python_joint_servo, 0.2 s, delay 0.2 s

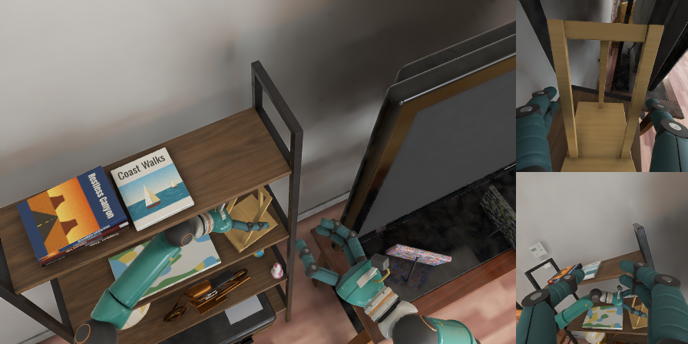R joints 70 49 0 129 62 -72 143, 448 -91 1379, 72 69 -1, 65 -68 -35, 49, tips 0 -34 145, 12 33 147, -12 33 147. L joints 66 39 -40 77 -103 46 -105, 674 50 1008, 55 -66 -52, -77 -64 0, 126, tips 0 73 146, 12 -72 147, -12 -72 147. Torso joints 480. Camera 122 -4 2235, 47 2 -88, 4 -100 0
right.servo_j([1.229, 0.858, 0.001, 2.260, 1.083, -1.257, 2.498])
right.gripper.move(0.049)
right.move_thumb(0.000, -0.034, 0.145)
right.move_index(0.012, 0.033, 0.147)
right.move_middle(-0.012, 0.033, 0.147)
left.servo_j([1.155, 0.689, -0.690, 1.345, -1.803, 0.797, -1.837])
left.gripper.move(0.126)
left.move_thumb(0.000, 0.073, 0.146)
left.move_index(0.012, -0.072, 0.147)
left.move_middle(-0.012, -0.072, 0.147)
torso.move(0.480)

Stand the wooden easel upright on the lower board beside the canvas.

left.servo_j([1.150, 0.697, -0.688, 1.359, -1.803, 0.799, -1.831])
